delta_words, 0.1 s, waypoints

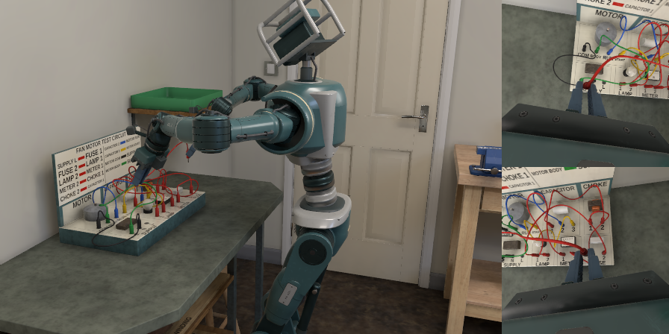R -215 473 1875, -56 82 10, 17 0 98, 11. L -330 469 1514, -46 86 22, 44 0 90, 11. Base. Camera 701, 0 27 96, 100 -1 0

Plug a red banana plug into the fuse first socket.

R down 1 near 1 close 11 L right 1 down 1 near 1 close 11 B500478500
